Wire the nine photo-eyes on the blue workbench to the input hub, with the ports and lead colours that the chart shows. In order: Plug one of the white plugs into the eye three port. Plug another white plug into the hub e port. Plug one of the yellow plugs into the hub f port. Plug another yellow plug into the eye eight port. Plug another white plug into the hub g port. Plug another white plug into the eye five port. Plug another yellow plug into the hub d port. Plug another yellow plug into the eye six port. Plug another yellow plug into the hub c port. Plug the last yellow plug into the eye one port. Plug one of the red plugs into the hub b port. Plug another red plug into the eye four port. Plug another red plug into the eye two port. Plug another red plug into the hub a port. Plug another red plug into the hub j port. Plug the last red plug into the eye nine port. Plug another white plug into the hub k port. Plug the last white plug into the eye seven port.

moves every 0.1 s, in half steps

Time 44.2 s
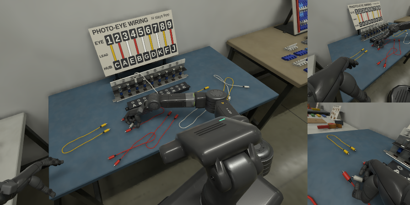C548 R454698383476588459414500552013t518527606i517567608m506544574r490541566l479539559e565651383 L395657301547588507515500401096t515512623i521394624m504394625r487393622l472396602e404630203

Rt500505500i501495500
hold
hold
Ri500495500
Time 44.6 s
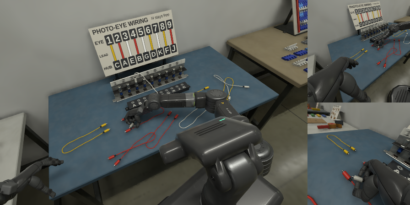C548 R454698383476588459414500552007t518531607i518562608m506544574r490541566l479539559e565651383 L395657301547588507515500401096t515512623i521394624m504394625r487393622l472396602e404630203

Rt499502500i500495500
Rt499502500i500495500
Rt499503500
Rt500505498i501495498r500500499
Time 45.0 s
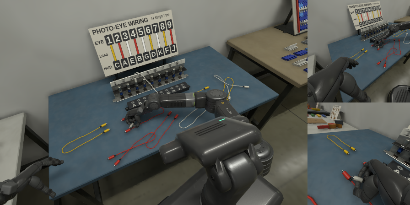C548 R454698383476588459414500552004t518532607i518558608m507544574r490541566l479539559e565651383 L395657301547588507515500401096t515512623i521394624m504394625r487393622l472396602e404630203

Rt501513493i503488493m500500497r500500497l500500498
Rt502520488i504481487
Rt502520488i502481487m500500497r500500497l501500497
Rm500500497r500500497
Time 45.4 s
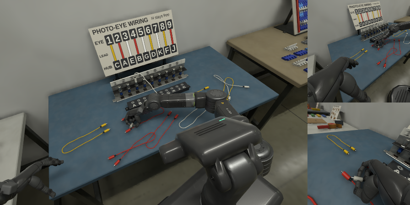C548 R454698383476588459414500552001t517534606i520556607m507544571r490541563l479539557e565651383 L395657301547588507515500401096t515512623i521394624m504394625r487393622l472396602e404630203

Rt503520488m500500497l501501497
Rt503520488m500500497r500500497
Rm500500497l500500498
R504498500t503520488m500500497r500501497l500500498
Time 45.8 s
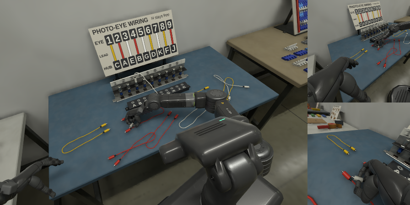C548 R454698383476588460414500552001t517534606i519556607m507544567r490540560l479540554e565651383 L395657301547588507515500401096t515512623i521394624m504394625r487393622l472396602e404630203

R504492500
R502482500i504481487m500500497r500501498l500501498
R502468500
R502454498m500501498r499501498
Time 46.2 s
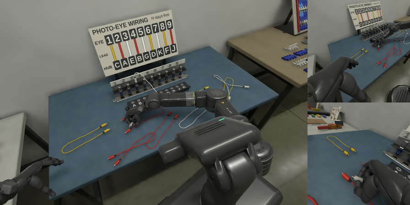C548 R454696383476588460414500552001t517535606i519556608m507544564r490541557l479540552e565650383 L395657301547588507515500401096t515512623i521394624m504394625r487393622l472396602e404631203

R502452498
R502456500l500501499
R502472500
R502484500
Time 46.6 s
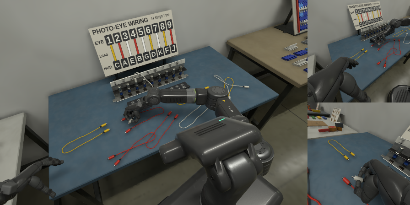C548 R454688383476588460414500552001t517535606i519556608m507545563r490542556l478541551e566647384 L395657301547588507515500401096t515512623i521394624m504394625r487393622l472396602e404630203

hold
hold
hold
R509496507508498501500
R518492516518494498500
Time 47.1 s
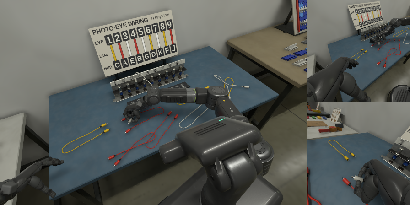C548 R454687383476588460414500552001t517535606i519556608m507545563r490542556l478542551e566647384 L395657301547588507515500401096t515512623i521394624m504394625r487393622l472396602e404630203

R533484530535488496500
R544478539547484495500e532466506
R551474548555482494500
R555476551559480493500
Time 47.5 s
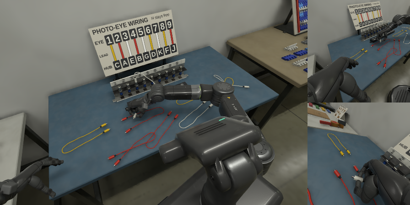C548 R462684392482597486410489541001t517535606i519556608m507545563r490542556l478542551e572641385 L395657301547588507515500401096t515512623i521394624m504394625r487393622l472396602e404630203

R556476553561480493500
R556478553561480493500
R555478551559480493500
R555480551559480491500
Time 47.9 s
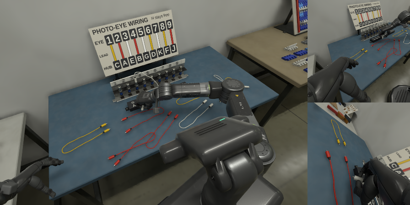C548 R473680404486596525404481522001t517535606i519556608m507545563r490542556l478542551e581637384 L395657301547588507515500401096t515512623i521394624m504394625r487393622l472396602e404630203

R556478553561480491500
R558480553561478493500e558488489
R558482553561478493500
R556484553559480493500
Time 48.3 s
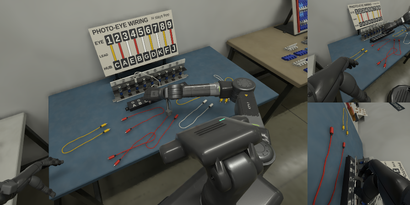C548 R484676416485579560402482499001t517535606i519556608m507545563r490542556l478542551e593636382 L395657301547588507515500401096t515512623i521394624m504394625r487393622l472396602e404631203

R552488556557482492500
R544496559553482494500
R526512567547484495500
R508524571537488496500
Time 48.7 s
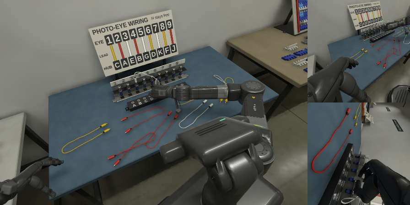C548 R492674428480553582402490482001t517535606i519556608m507545563r490542556l478542551e601638379 L396657301547588507515500401096t515512623i521394624m504394625r487393622l472396602e404631203

R494532566527492497500
R490532555516494498500
R494526536
R498514520
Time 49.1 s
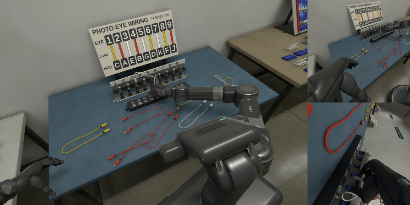C548 R490680440477543587403495476001t517535606i519556608m507545563r490542556l478542551e597643380 L395657301547588507515500401096t515512623i521394624m504394625r487393622l472396602e404631203

R501504506502500500500
hold
hold
hold
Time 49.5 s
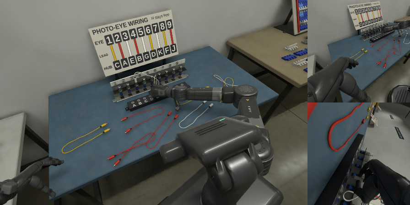C548 R490681441477542588403495476001t517535606i519556608m507545563r490542556l478542551e596644380 L395657301547588507515500401096t515512623i521394624m504394625r487393622l472396602e404631203

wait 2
R500504502
R498510502500500502500
R498512502
R500510500
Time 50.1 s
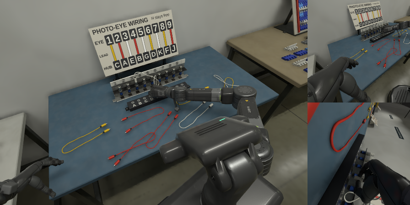C548 R489683441476542588403495476001t517535606i519556608m507545563r490542556l478542551e596645380 L395657301547588507515500401096t515512623i521394624m504394625r487393622l472396602e404631203

R504510500500500502500
R504508500499500506500
R504510500
R504512500497500506500
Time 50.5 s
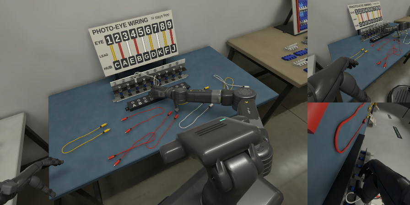C548 R489684441475541588403492476001t517535606i519556608m507545563r490542556l478542551e596648379 L396657301547588507515500401096t515512623i521394624m504394625r487393622l472396602e404631203

hold
hold
hold
R502512500500500502500
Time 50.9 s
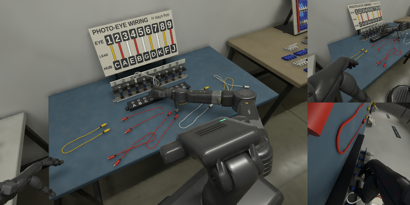C548 R490685441474542587403490476001t516535606i519556607m507545563r490542556l478542551e596649378 L396657301547588507515500401096t515512623i521394624m504394625r487393622l472396602e404631203

R502516500499500506500
R502522500497500508500
R502524502497500508500
R502528502
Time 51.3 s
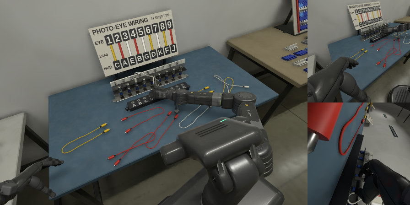C548 R490686441472541587404485476001t515535606i519557608m507545563r490542556l478542551e597653377 L396657300547588507515500401096t515512623i521394624m504394625r487393622l472396602e404631203

R504530502
hold
hold
R500506502501502488500t505515491i503485491r500501500
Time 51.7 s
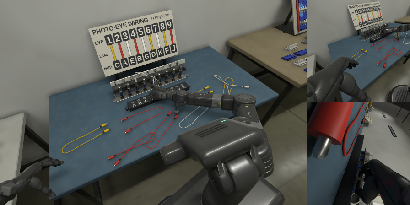C548 R490687441472540587404484476001t514535606i519557607m507545563r490542556l478542551e597655377 L396657300547588507515500401096t515512623i521394624m504394625r487393622l472396602e404631203

R498496500503502478500t502505498i501494498
R500494500504500482500t500499500i500500501r500499500
R500496500503500492500i500501500r500499500
Rt499498500i500502500
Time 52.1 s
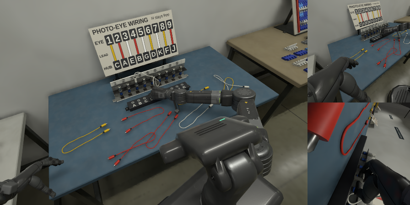C548 R490686440476542588403495476003t515533607i518558608m507545563r490542556l478542551e596648379 L395657301547588507515500401096t515512623i521394624m504394625r487393622l472396602e404631203

R502496500t499498500i500502499
R503494492t499495500i499506499m500500502r500500501l500499501
R506490481t501495501i499506500m500499506r500498503
R513482455496500500500t502498499i499504500r500499506l501498505e521480496
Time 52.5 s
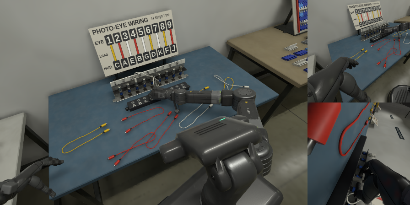C548 R490686439477541588403495477010t515528607i518563607m507544565r490541557l478541552e597648379 L395657301547588507515500401096t515512623i521394624m504394625r487393622l472396602e404631203

R520470434490502499500t503501500m500500506r500499504l501499504
R526450414482506496500m500500506r500500503l501498504
R529440405473510493500r500500502l500500504
R532440413463512492500t500501500r500500502
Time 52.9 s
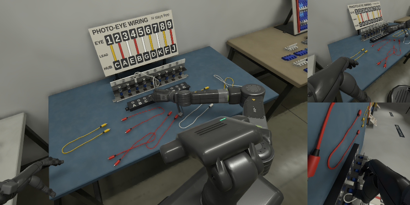C548 R494677424481551584402494481010t518529607i518564607m507544573r490540562l479539557e603640377 L396657301547588507515500401096t515512623i521394624m504394625r487393622l472396602e404630203

R534448429453516491500r500500502
R536458450445518492500m500500501r500500502l500500502
R537466462441518491500r500500502
R538468468436520495500r500500502
